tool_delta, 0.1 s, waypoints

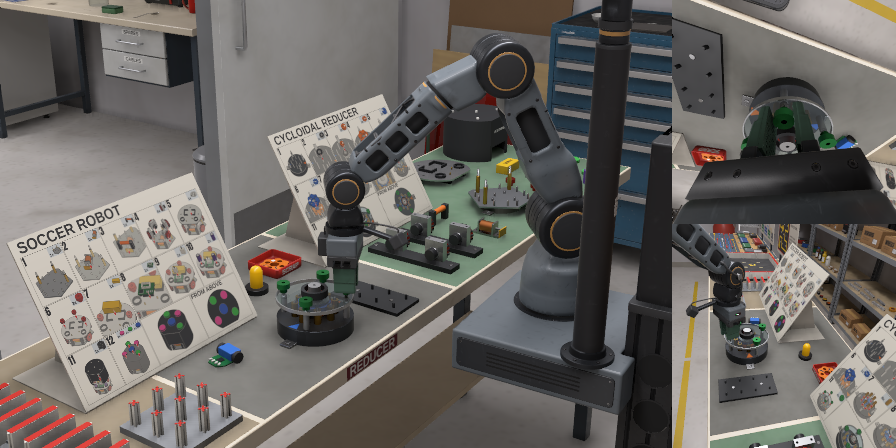R 6 798 1705, 1 100 0, -15 0 -99, 24. Base. Camera 899, -1 37 93, 100 2 0

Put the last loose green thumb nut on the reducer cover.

R500500500500500501494 B500500500
